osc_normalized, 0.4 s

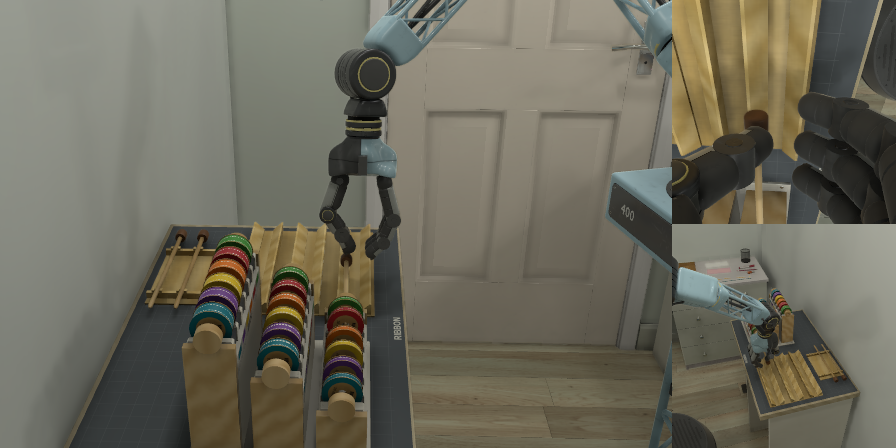R 537 -255 89, 7 24 -97, -97 26 -1, 15, tips 0 -20 176, 30 18 178, 0 18 178, -30 18 178. Base. Camera 854 929 727, -20 -87 -44, -97 22 0

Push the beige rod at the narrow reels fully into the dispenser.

[-0.028, -0.126, -0.014, 0.000, 0.000, 0.000, 0.80, 0.000, 0.000, 0.000, 0.000, 0.000, 0.000, 0.000, 0.000, 0.000, 0.000, 0.000, 0.000, 0.000, 0.000, 0.000]
